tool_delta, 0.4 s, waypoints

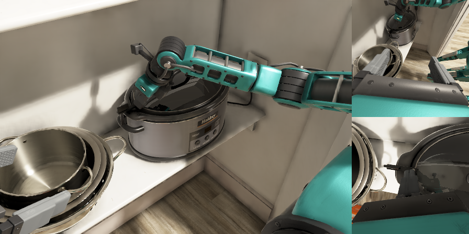R -92 502 680, -42 87 26, 52 -1 85, 0. L -182 310 249, 42 47 78, 80 21 -56, 94. Camera 714, 1 63 78, 100 -2 0

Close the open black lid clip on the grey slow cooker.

R484494447501495500542 L500500500
